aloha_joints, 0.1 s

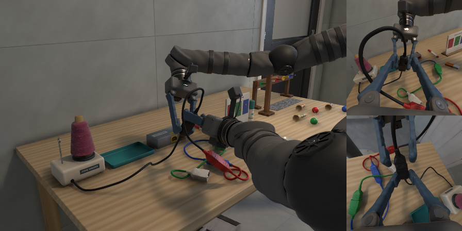R joints 63 1 -39 39 119 -119 101, 615 38 896, -31 62 -72, 61 71 34, 25. L joints 54 49 -91 116 -36 -38 -86, 574 49 941, 78 -62 -9, -60 -69 -40, 42. Camera 291 784 1218, 41 -85 -32, -90 -43 -2
[0.949, 0.856, -1.586, 2.021, -0.627, -0.667, -1.505, 0.34, 1.104, 0.017, -0.676, 0.684, 2.077, -2.079, 1.762, 0.20]

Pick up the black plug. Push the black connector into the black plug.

[0.936, 0.887, -1.585, 2.052, -0.642, -0.671, -1.500, 0.34, 1.103, 0.018, -0.676, 0.686, 2.078, -2.079, 1.764, 0.00]
